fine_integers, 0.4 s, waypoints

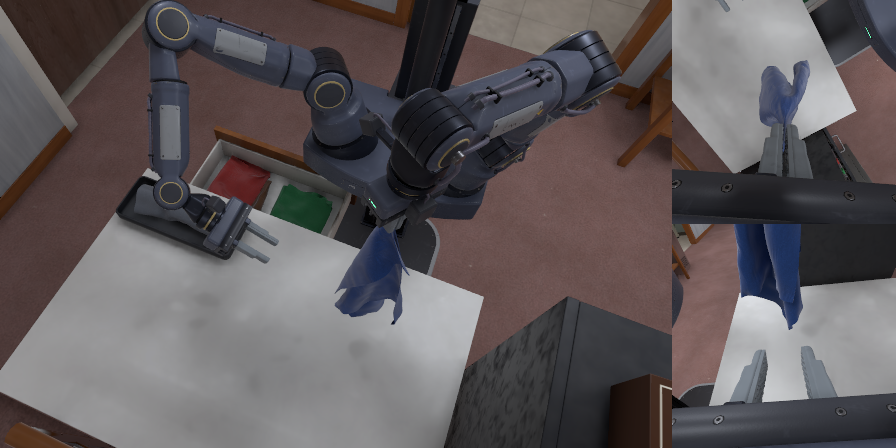R 446 -178 1017, 2 90 -44, 100 -2 0, 34. L 447 55 1306, 0 -5 -100, -79 61 -3, 3. Base. Camera 809 70 1940, -45 -13 -88, -36 93 5
44572,-17761,101745,-15570,-15224,-9637,3354,44693,5471,130569,13820,-27969,639,260,0,0,0

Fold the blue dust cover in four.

44822,-17268,101164,-15182,-15218,-9681,3354,44286,5571,130651,10675,-29502,193,464,5,10,1
